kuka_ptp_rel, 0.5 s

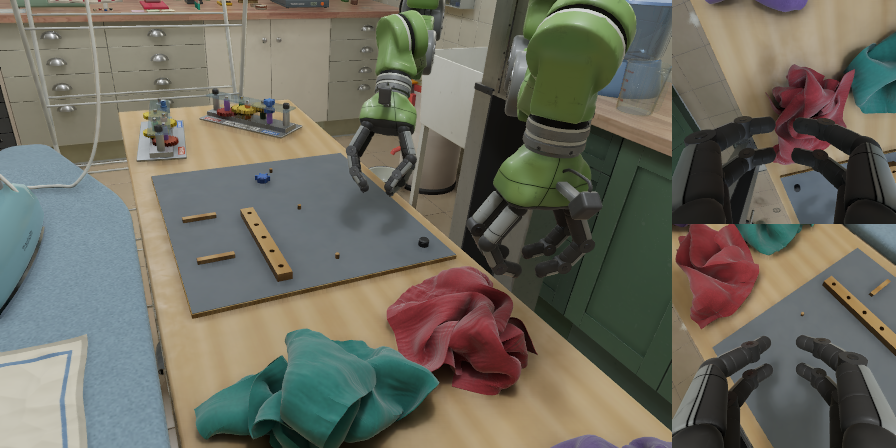R joints -53 -26 87 50 26 -90 116, 404 230 100, 35 46 -82, 80 -60 1, 27, tips 18 -22 147, 18 21 147, -18 22 147, -18 -22 147. L joints 49 -4 84 38 109 160 -138, 378 535 124, 0 0 -100, 95 -32 0, 17, tips 18 16 131, 18 -16 131, -18 -16 130, -18 16 130. Torso joints 705. Base. Camera 787 893 454, -37 -79 -49, -91 40 4

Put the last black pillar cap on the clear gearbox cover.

R: PTP_REL {A1 -7.63, A2 8.70, A3 -5.85, A4 -6.44, A5 -2.72, A6 4.37, A7 0.33}
L: PTP_REL {A1 -0.06, A2 -0.09, A3 0.11, A4 0.01, A5 -0.06, A6 0.03, A7 0.01}
L: GRIP(16.7)
